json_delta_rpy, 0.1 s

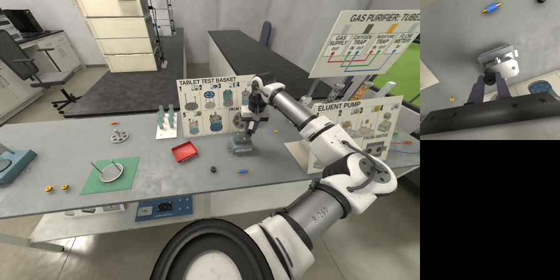R 742 -168 119, 0 0 -100, -2 100 0, 25. Base. Camera 250 3 558, 70 2 -72, 3 -100 0

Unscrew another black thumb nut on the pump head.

{"arm": {"grip": 0.36}}
